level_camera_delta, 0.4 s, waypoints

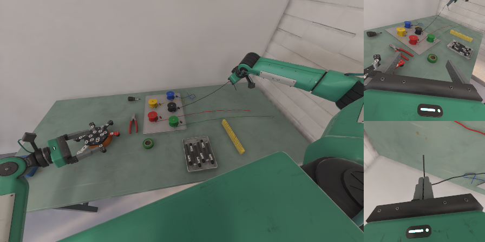R 327 430 684, 8 81 58, -80 40 -44, 1. L -389 453 269, 69 30 66, 70 -1 -72, 110. Base. Head -20 50. Camera 642, 0 77 64, 100 0 0

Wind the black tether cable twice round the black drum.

R540616521488520511499 L499500500500499501500 E501500
